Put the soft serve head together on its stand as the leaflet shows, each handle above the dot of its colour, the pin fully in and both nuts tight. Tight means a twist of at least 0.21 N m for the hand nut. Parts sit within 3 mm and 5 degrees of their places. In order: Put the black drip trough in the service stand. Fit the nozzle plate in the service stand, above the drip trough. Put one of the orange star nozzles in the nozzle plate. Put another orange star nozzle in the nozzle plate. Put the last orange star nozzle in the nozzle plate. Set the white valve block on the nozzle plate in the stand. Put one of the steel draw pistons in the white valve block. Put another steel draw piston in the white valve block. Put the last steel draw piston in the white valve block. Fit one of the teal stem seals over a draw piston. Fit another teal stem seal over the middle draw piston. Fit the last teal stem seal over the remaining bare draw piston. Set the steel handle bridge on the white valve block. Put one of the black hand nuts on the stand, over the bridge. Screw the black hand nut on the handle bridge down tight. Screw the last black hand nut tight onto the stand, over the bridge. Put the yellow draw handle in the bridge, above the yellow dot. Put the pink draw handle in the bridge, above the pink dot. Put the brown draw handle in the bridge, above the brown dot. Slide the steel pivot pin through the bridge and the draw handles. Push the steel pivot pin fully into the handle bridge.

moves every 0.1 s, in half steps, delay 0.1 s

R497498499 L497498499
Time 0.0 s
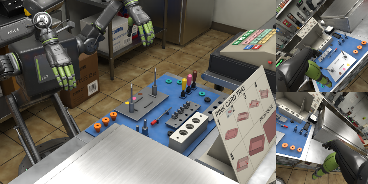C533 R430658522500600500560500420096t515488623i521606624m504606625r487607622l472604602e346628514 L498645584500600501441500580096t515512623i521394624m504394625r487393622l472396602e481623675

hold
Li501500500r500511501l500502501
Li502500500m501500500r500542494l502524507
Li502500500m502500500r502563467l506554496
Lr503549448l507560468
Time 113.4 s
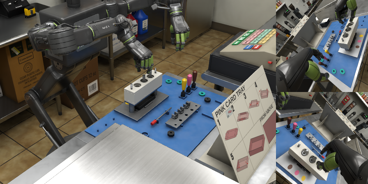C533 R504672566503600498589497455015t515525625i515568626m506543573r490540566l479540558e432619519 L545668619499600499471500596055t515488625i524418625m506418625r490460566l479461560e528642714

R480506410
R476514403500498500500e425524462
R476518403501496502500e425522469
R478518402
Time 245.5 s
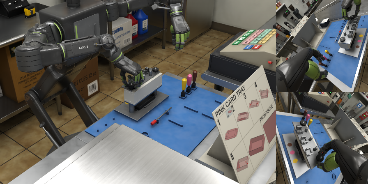C533 R492682552501600500600499495025t515524625i524564626m506564626r490540566l479539559e406628507 L545668619500600499472500596037t515479624i524428626m506427626r490460566l478461560e528641714

Rt503531489i498485495m499485493r500500497
Rt503529489i498485495r500500497l501500498
Rt504529489i498484495m499485493r500500497l501501498
Rr500500497l501501498
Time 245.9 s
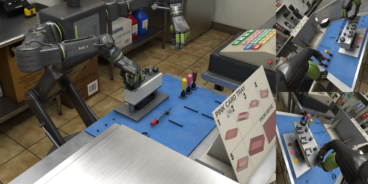C533 R492682552501600500600499495020t515528624i524563625m506562625r490540562l479540556e406628507 L545668619500600499472500596037t515479624i524428626m506427626r490460566l478461560e528641714

R498498501500508500500r500500497l500500498
R498498501500522500500r500501497l500500498
R498498501500534500500
R498498501500538500500r500501498l500501498
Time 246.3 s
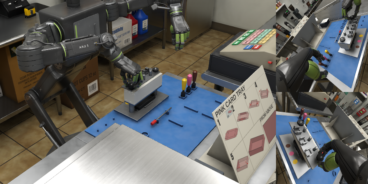C533 R492682552501600501599499485019t513528624i525563625m505562625r490540559l479540553e407628507 L545668619500600500472500596037t515479624i524428626m506427626r490460566l478461560e528641714

R497498499500538500500
R497498499500538500500
R497498499500538500500t509530489i497486495r499501499l500501499
R497498499500538500500e533484513
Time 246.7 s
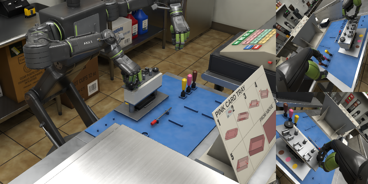C533 R492682552501600501590500457019t510528624i525562625m505562625r490541557l478541552e413627509 L545668619500600499472500596037t515479624i524428626m506427626r490460566l478461560e528641714

R496498499500538500500
R496498499498538501500t511530489r500502499
R497498499498532501500
R497498499500522500500
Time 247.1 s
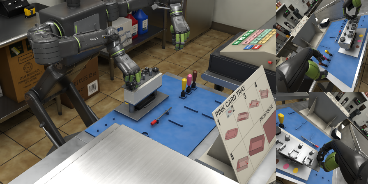C533 R492682552501600500576499435019t510528624i525562625m505563625r490543556l478542551e420624511 L545668619500600499472500596037t515479624i524428626m506427626r490460566l478461560e528641714

R496498499500516500500t513530489m500484493
R495498497500514500500
R497498499500514500500t514530489
R497498499500514500500
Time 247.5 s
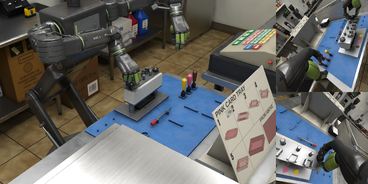C533 R492682552501600500568499426019t510528624i525561625m506563625r490543556l478542551e423623513 L545668619500600499472500596037t515479624i524428626m506427626r490460566l478461560e528641714

R497498499500514500500t515531488i496486494
R497498499500516500500
R497498499500516500500
R497498499500514500500t517531488
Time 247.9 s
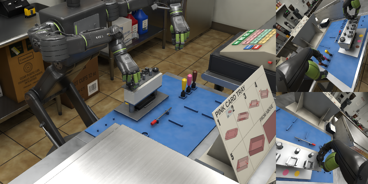C533 R492682552501600500560499420020t510528624i524562625m506563625r490543556l478542551e426623514 L545668619500600499472500596037t515479624i524428626m506427626r490460566l478461560e528641714

R496498499500514500500e513494508
R497498499500500500500
hold
hold
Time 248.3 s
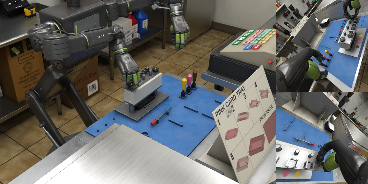C533 R492682551501600500558500419020t511527624i524562625m506563625r490543556l478542551e427622515 L545668619500600499472500596037t515479624i524428626m506427626r490460566l478461560e528641714

Rt517532487
hold
Rt515531489i497486495m499485493
Rt508515496i498493498m500492497
Rt499500500i501500500m501500500
Rt500498500i500502500m500502500
Rt501497500i500504500m499504500
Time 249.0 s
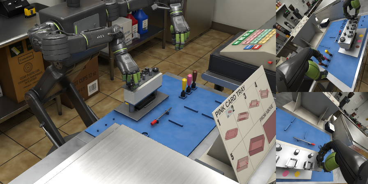C533 R492682551501600500558500419023t510525624i524563625m507563626r490543556l478542551e427623515 L545668619500600499472500596037t515479624i524428626m506427626r490460566l478461560e528641714

Rt503493500i500510500m499510500r500498502l500499502
Rt504494500i500509500r500499504
Rt503498500i500505500m500505500r500497504l501498506
Rr500499506l500499503 Li500499500
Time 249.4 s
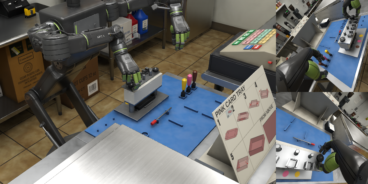C533 R492682551501600500558499418039t514519624i524573625m506573626r490542559l478541553e427622515 L545668619500600499472500596037t515479624i524428626m506427626r490460566l478461560e528641714

R496488501t501502500r500500504 L498492494500498500500
R496472501r500501504l500500502 L500482487500494500500
R492456494500492500500r500500502 L504486472500488500500
R484444482500482500500r500500502 L509498453500484500500
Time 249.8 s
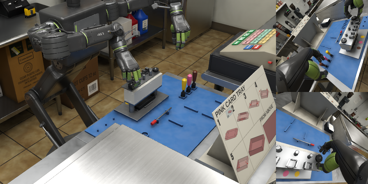C533 R492678552501600500558499419038t515520624i524573625m506573626r490541564l478540557e427621515 L545666617500600499468501595038t515479624i524427626m506427626r490460566l478461560e529640712

R474446470500472500500r500499501l501500501 L513514440500478500500
R466456458500466500500l501500501 L514526431501470497500
R460470454502464499500 L514536431501466497500
R460478454502464499500l500499501 L513538433499464498500
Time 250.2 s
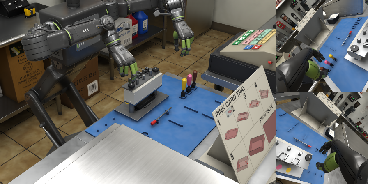C533 R486668544501600500574499433037t515521624i524573625m506573626r490540566l479540558e412620510 L549671603500600500451500587038t515479624i524427626m506427626r490460566l478461560e535640701

R461484456500462500500 L514544437499464498500
R461486456500462500500 L515550439500466500500
R461488456500462500500 L511558448500468500500e511514434
R462492453500462500500 L508564460499472498500e507516450
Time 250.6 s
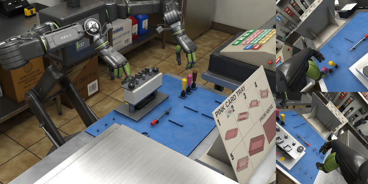C533 R478665534501600500590499457037t515521624i524573625m506573626r490540566l478539559e392626507 L553681589499600500430499572038t515479624i524427626m506427626r490460566l478461560e539642685

R461494456500464500500 L506564477499482498500
R462496457500466500500 L502558493
R465502461500472500500 L498544501
R470508465500476500500 L499530503
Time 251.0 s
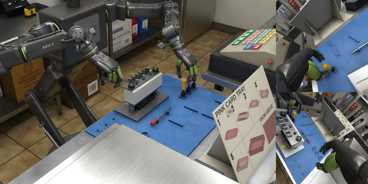C533 R470664524501600501598499482037t515521624i524573625m506573626r490540566l478539559e376632508 L554695585500600500423500563038t515479624i524427626m506427626r490460566l478461560e540647678

R478514476498482501500 L499516503
R487518485498488501500
R494514494500492500500
R498506501
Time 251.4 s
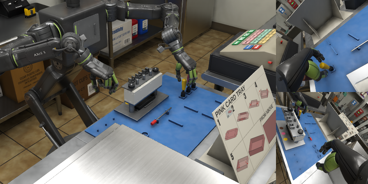C533 R467667519501600500600499494037t515521624i524573625m506573626r490540566l478539559e369636509 L553698585500600500423500563038t515479624i524427626m506427626r490460566l478461560e540649678

hold
hold
hold
L501498502500498500500
hold
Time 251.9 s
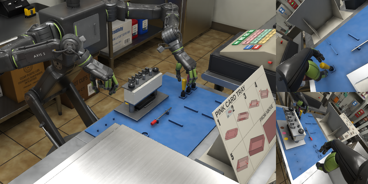C533 R466668519501600501600499495037t515521624i524573625m506573626r490540566l478539559e369636509 L554698585500600500423500563038t515479624i524427626m506427626r490460566l478461560e540649678

R501496504
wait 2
R499498503
L497500503
L497504503498498501500t500495500i500506500m500505500
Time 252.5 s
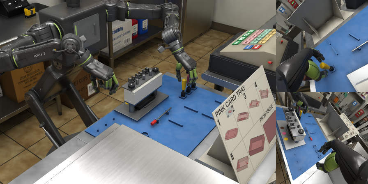C533 R467668519501600501600499495037t515521624i524573625m506573626r490540566l478539559e369636509 L554698585500600500422500563038t515479624i524427626m506427626r490460566l478461560e540649677

hold
L499500503500498500500t500495500i500506500m500506500
Lt500496500i500506500m500506500
Lt500496500i500506500m500506500
